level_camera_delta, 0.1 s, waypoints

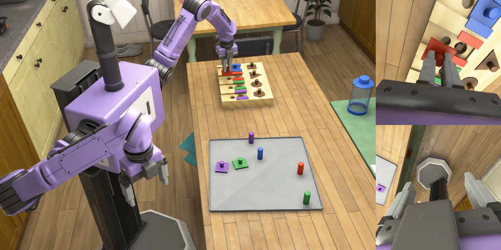R -163 742 678, 0 100 0, -77 0 -63, 94. L 116 976 1658, 0 100 -1, 96 0 28, 16. Base. Camera 1082, -5 62 78, 100 8 0

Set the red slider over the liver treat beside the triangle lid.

R500501500500500499500 L494512515501500500484
